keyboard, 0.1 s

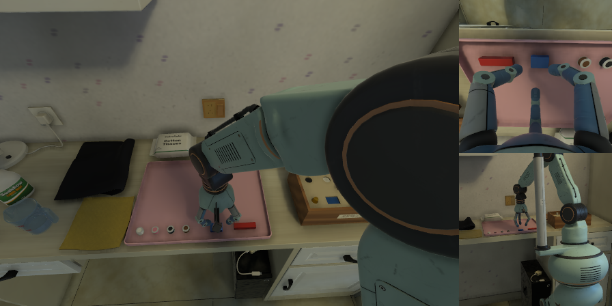R -32 564 296, 1 100 -1, -90 1 44, 49, tips 0 -33 147, 28 17 147, -28 16 147. Base. Head -3 46. Camera 617, 0 72 70, 100 0 0

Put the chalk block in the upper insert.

> a2 f4
